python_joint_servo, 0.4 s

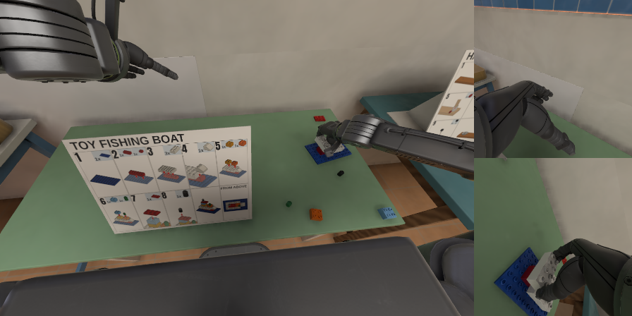R joints 82 82 -100 123 37 -57 39, 471 -375 74, 8 -38 -92, 97 23 -1, 59, tips 13 5 105, 19 78 107, 5 75 105, -8 34 48, -18 34 43. L joints 145 48 -118 135 68 -73 154, 477 125 363, 53 -51 -67, -69 -73 1, 81, tips 13 10 103, 18 -89 104, 3 -89 105, -11 -90 102, -24 -88 86. Torso joints 614. Base. Camera 122 -7 534, 56 -5 -83, -10 -100 0
right.servo_j([1.434, 1.436, -1.751, 2.154, 0.643, -1.002, 0.679])
right.gripper.move(0.059)
right.move_thumb(0.013, 0.005, 0.105)
right.move_index(0.019, 0.078, 0.107)
right.move_middle(0.005, 0.075, 0.105)
right.move_ring(-0.008, 0.034, 0.048)
right.move_little(-0.018, 0.034, 0.043)
left.servo_j([2.538, 0.844, -2.052, 2.356, 1.185, -1.266, 2.680])
left.gripper.move(0.081)
left.move_thumb(0.013, 0.010, 0.103)
left.move_index(0.018, -0.089, 0.104)
left.move_middle(0.003, -0.089, 0.105)
left.move_ring(-0.011, -0.090, 0.102)
left.move_little(-0.024, -0.088, 0.086)
torso.move(0.614)
base.move(0.000, 0.000, 0.000)

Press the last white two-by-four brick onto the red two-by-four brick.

right.servo_j([1.389, 1.438, -1.770, 2.108, 0.623, -0.905, 0.673])
right.gripper.move(0.044)
right.move_thumb(0.013, 0.036, 0.100)
right.move_index(0.018, 0.070, 0.108)
right.move_middle(0.005, 0.056, 0.102)
right.move_ring(-0.008, 0.035, 0.047)
right.move_little(-0.018, 0.035, 0.042)
